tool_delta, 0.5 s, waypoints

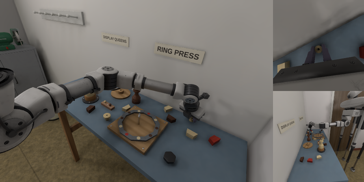R 325 480 526, 38 88 29, 60 0 -80, 23. Base. Camera 498, 2 52 85, 100 -5 0

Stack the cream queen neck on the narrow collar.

R459386387514500473477 B500500500
